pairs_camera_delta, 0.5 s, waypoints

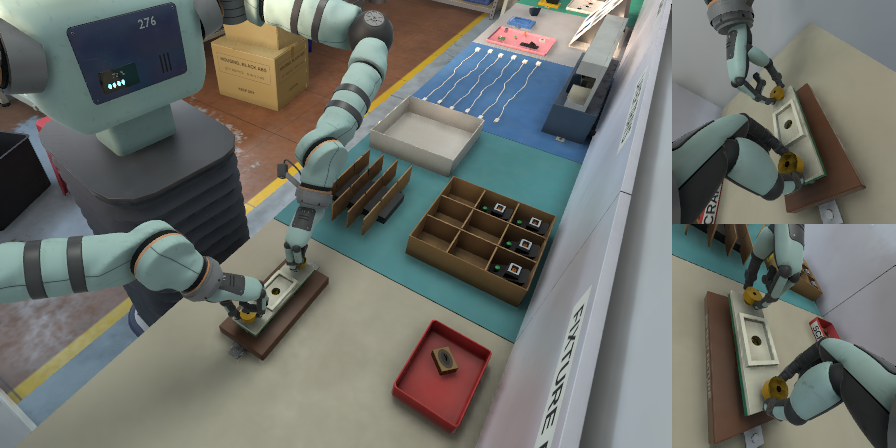R -146 149 677, -4 70 71, 99 -6 12, 11, tips 12 22 104, 12 56 105, 5 37 57. L -70 67 764, -3 70 71, 29 -68 68, 10, tips 12 -24 104, 12 -57 105, 6 -37 56. Base. Camera 657, 3 -70 -71

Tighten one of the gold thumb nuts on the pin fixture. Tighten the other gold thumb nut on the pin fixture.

R: position x=+0 y=+0 z=-1 rotation rx=-2.1 ry=+33.9 rz=+33.3 grip=-1 thumb thumb_x=+0 thumb_y=-1 thumb_z=+0 index index_x=+0 index_y=+1 index_z=+0 middle middle_x=+0 middle_y=+0 middle_z=-1 | L: position x=+0 y=+0 z=-1 rotation rx=-1.8 ry=+31.4 rz=+32.1 grip=-1 thumb thumb_x=+0 thumb_y=+1 thumb_z=+0 index index_x=+1 index_y=-1 index_z=+0 middle middle_x=+0 middle_y=+0 middle_z=-1 | base forward=+1 left=+0 turn_left=+0.0
